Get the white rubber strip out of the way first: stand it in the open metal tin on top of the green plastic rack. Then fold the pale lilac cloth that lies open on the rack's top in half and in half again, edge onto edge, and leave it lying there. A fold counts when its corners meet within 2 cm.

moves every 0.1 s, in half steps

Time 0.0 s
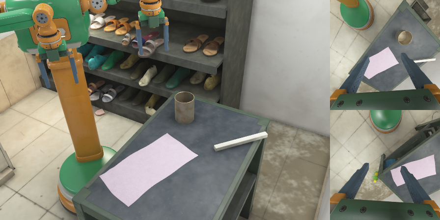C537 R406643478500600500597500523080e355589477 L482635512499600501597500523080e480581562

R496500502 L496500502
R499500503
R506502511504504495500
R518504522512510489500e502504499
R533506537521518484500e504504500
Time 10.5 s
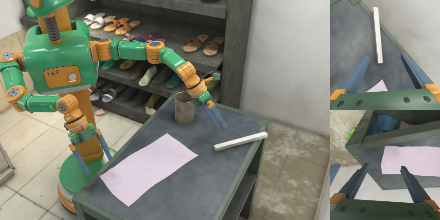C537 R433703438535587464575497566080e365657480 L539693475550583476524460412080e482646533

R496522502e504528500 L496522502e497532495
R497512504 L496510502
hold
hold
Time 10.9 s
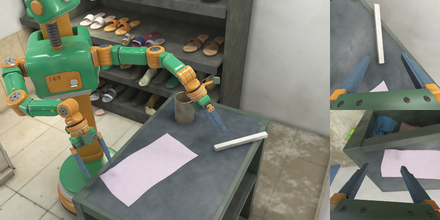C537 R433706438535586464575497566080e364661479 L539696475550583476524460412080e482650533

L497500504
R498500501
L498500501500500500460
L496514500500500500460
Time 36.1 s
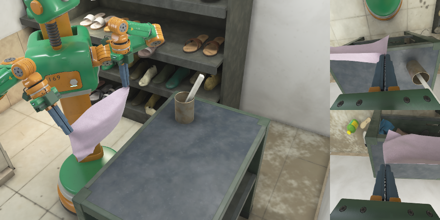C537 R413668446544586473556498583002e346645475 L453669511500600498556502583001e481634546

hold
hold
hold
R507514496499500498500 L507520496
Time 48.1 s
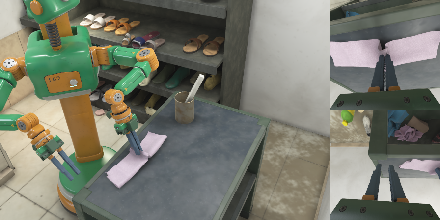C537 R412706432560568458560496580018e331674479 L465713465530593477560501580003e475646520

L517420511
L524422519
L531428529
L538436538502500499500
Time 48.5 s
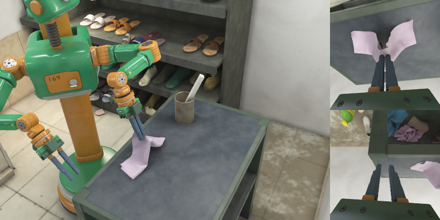C537 R412706432560568458560496580018e331674479 L470697469529593477561501580003e478641527

L543444547
L547454554504498498500
L550460560
L552462561503498496500
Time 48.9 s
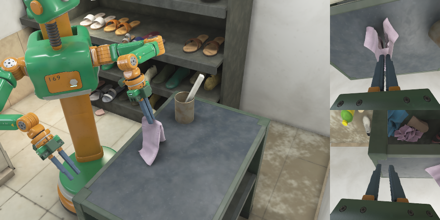C537 R412706432560568458560496580018e331674479 L479687479529593478560500580003e482641538

L550464560503500496500
L543470552
L533476541
L518484525
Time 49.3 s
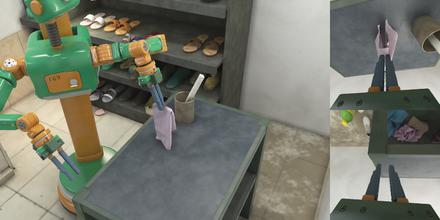C537 R412706432560568458560496580018e331674479 L488681489530593478560499580003e484644548

L506492511
hold
L498500501502500499500
hold
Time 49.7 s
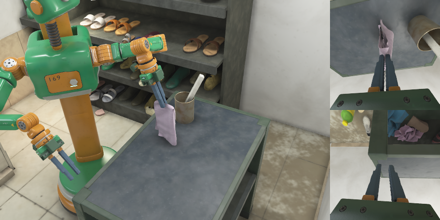C537 R412706432560568458560496580018e331674479 L489680490531593479560498580003e484644548

hold
hold
hold
hold
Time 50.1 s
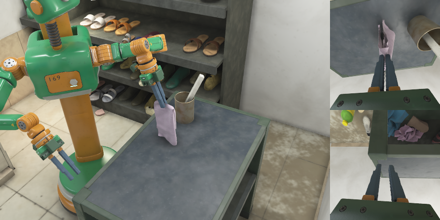C537 R412706432560568458560496580018e331674479 L489680490531593479560498580003e484644548

hold
hold
hold
hold
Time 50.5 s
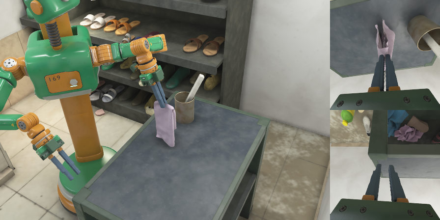C537 R412706432560568458560496580018e331674479 L489680490531593479560498580003e484644548

hold
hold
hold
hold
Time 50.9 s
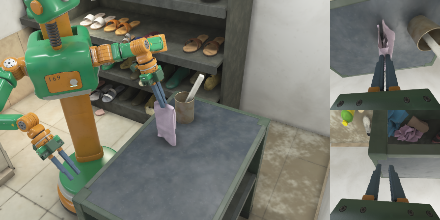C537 R412706432560568458560496580018e331674479 L489680490531593479560498580003e484644548

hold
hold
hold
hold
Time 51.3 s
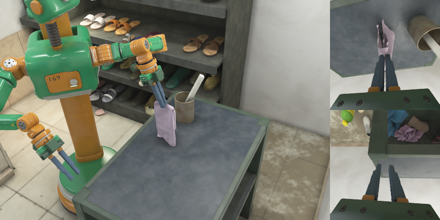C537 R412706432560568458560496580018e331674479 L489680490531593479560498580003e484644548

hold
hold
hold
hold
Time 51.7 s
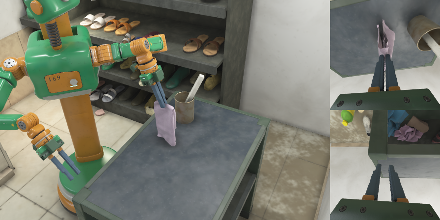C537 R412706432560568458560496580018e331674479 L489680490531593479560498580003e484644548

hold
L489488508
L479480516
L476476519
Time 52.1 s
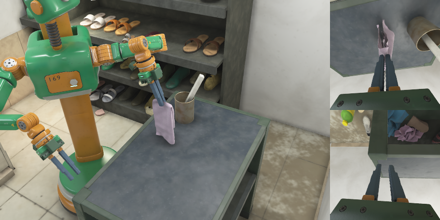C537 R412706432560568458560496580018e331674479 L488678492531593479560498580003e484644548

L479480516
L487488509
hold
hold
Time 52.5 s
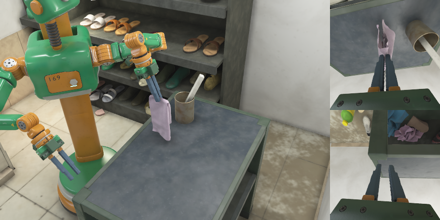C537 R412706432560568458560496580018e331674479 L485676494531593479560498580003e484643548

hold
hold
hold
hold
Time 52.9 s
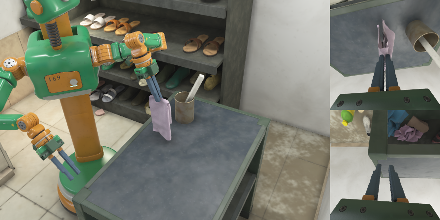C537 R412706432560568458560496580018e331674479 L485676494531593479560498580003e484643548

hold
L495516496499500498500e499498503
L493532490501500497500
L491532482501500497500
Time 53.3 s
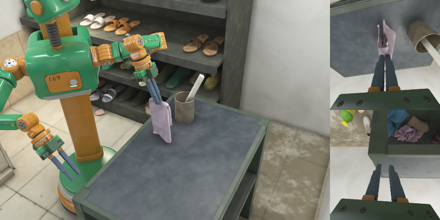C537 R412706432560568458560496580018e331674479 L485679492532593480560497580003e484643548

L490524472502500499500
L492516463502500499500
L493510461501500497500
L494506458501500497500
